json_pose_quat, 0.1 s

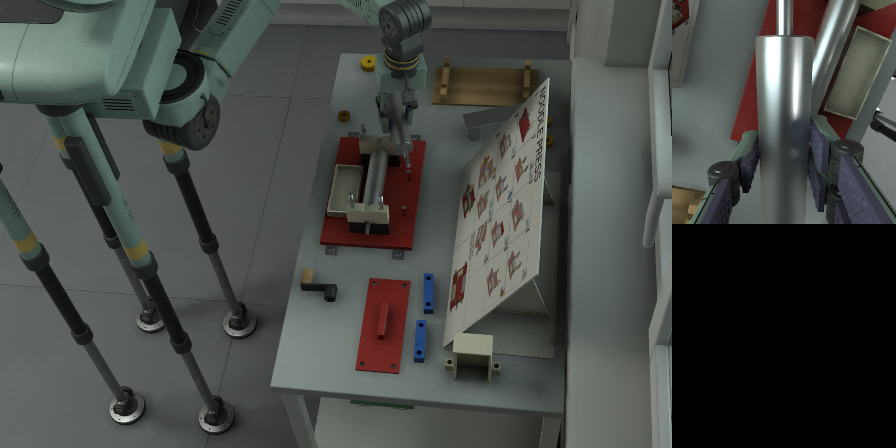R 615 81 165, -12 -2 -99, -94 -31 12, 35. Base. Camera 840 -1179 1560, -17 57 -80, 98 15 -11
{"arm": {"position": [0.615, 0.081, 0.165], "rotation": [0.044, 0.808, -0.586, -0.040], "gripper": 0.035}, "base": [0.000, 0.000, 0.000]}

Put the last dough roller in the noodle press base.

{"arm": {"position": [0.595, 0.045, 0.166], "rotation": [0.049, 0.759, -0.648, -0.045], "gripper": 0.025}}
